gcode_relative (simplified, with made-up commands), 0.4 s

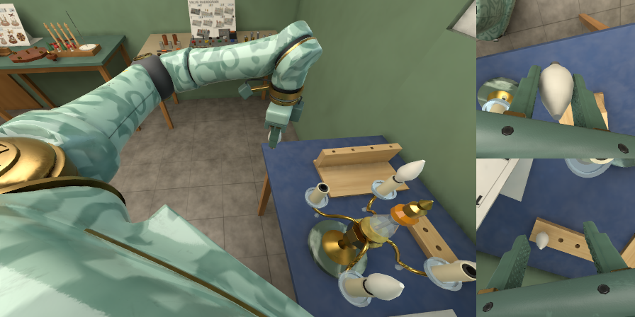R 435 -358 259, 0 0 -100, 27 96 0, 60. L 447 149 289, 0 -1 -100, 97 24 0, 33. Base. Head 34 52. Camera 115 42 627, 51 35 -79, 56 -83 0

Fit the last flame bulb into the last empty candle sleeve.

T1 G91 G1 X51.0 Y-55.3 Z-47.5 A0.0 B0.1 C0.2 S60.2
T2 G91 G1 X-23.9 Y-82.8 Z17.6 A0.4 B-0.1 C0.0 S23.5
